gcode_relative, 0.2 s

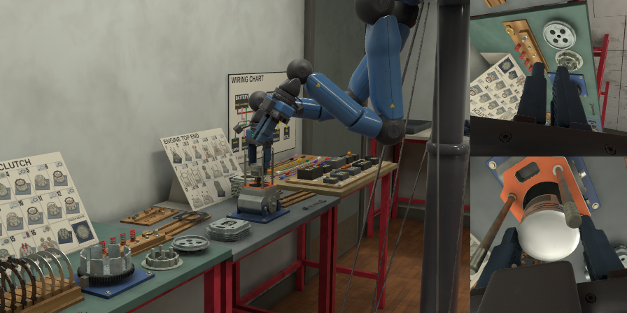R 512 40 969, 0 -1 -100, -91 41 0, 63. L 360 389 1115, 44 28 -85, -80 55 -24, 12. Base. Camera -329 1968 1349, 43 -89 -17, -90 -44 0

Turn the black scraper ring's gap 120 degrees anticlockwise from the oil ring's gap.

T1 G91 G1 X0.1 Y0.7 Z0.7 A0.0 B0.0 C-1.5 S68.3
